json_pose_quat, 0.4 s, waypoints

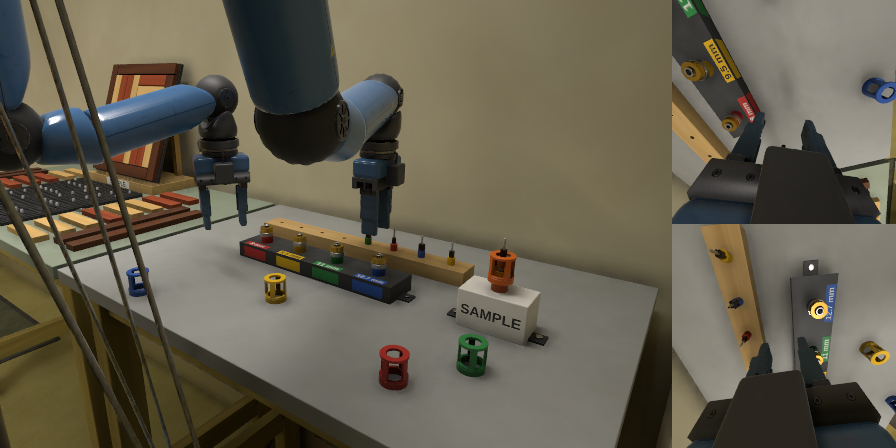R 522 -73 947, 0 0 -100, -99 -10 0, 38. L 378 170 945, 0 0 -100, -85 52 0, 54. Base. Camera -167 -515 1203, 76 58 -30, 61 -79 0
{"right": {"position": [0.522, -0.073, 0.947], "rotation": [0.000, 0.742, -0.670, -0.001], "gripper": 0.038}, "left": {"position": [0.378, 0.170, 0.945], "rotation": [0.002, -0.490, 0.871, 0.000], "gripper": 0.054}, "base": [0.000, 0.000, 0.000]}

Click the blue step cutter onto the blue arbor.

{"right": {"position": [0.562, -0.108, 0.950], "rotation": [0.001, 0.931, -0.365, 0.000]}, "left": {"position": [0.313, 0.181, 0.944], "rotation": [-0.001, -0.770, 0.638, 0.002]}}
